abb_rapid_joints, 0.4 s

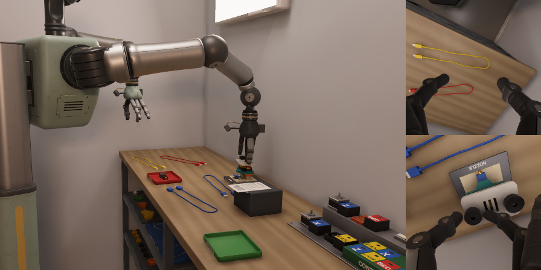R joints 103 28 -123 64 -70 21 76, 658 -292 105, 0 0 -100, 64 77 1, 30, tips 0 -25 145, 23 91 139, 0 23 146, -23 95 136. L joints 126 50 -124 110 -77 19 56, 501 301 211, 0 0 -100, -1 100 0, 70, tips 0 44 145, 23 -102 129, 0 -43 147, -23 -103 129. Torso joints 771. Base. Camera -401 -1272 431, 64 75 -16, 76 -64 2
T_ROB_R: MoveAbsJ [102.8,28.2,-122.8,64.3,-69.8,21.4,76.3], vmax, fine, tool0;
T_ROB_R: g_MoveTo 30.1;
T_ROB_R: Set_thumb [0.0,-24.8,144.6];
T_ROB_R: Set_index [23.0,90.9,138.6];
T_ROB_R: Set_middle [0.0,23.0,146.5];
T_ROB_R: Set_ring [-23.0,94.5,135.8];
T_ROB_L: MoveAbsJ [126.5,49.5,-124.4,109.8,-77.1,19.5,56.0], vmax, fine, tool0;
T_ROB_L: g_MoveTo 69.5;
T_ROB_L: Set_thumb [0.0,44.3,144.9];
T_ROB_L: Set_index [23.0,-102.3,129.3];
T_ROB_L: Set_middle [0.0,-42.9,146.7];
T_ROB_L: Set_ring [-23.0,-102.5,129.1];
Set_torso [770.8];
Set_base [0.0,0.0,0.0];

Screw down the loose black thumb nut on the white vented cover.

T_ROB_R: MoveAbsJ [105.1,27.1,-128.1,65.5,-66.2,24.7,29.1], vmax, fine, tool0;
T_ROB_R: g_MoveTo 30.3;
T_ROB_R: Set_thumb [0.0,-25.3,144.5];
T_ROB_R: Set_index [23.0,103.2,128.7];
T_ROB_R: Set_middle [0.0,23.4,146.4];
T_ROB_R: Set_ring [-23.0,102.4,129.4];
T_ROB_L: g_MoveTo 70.2;
T_ROB_L: Set_thumb [0.0,44.4,144.8];
T_ROB_L: Set_index [23.0,-102.5,129.4];
T_ROB_L: Set_middle [0.0,-43.3,146.7];
T_ROB_L: Set_ring [-23.0,-102.9,128.7];
Set_base [-0.1,-0.2,0.0];
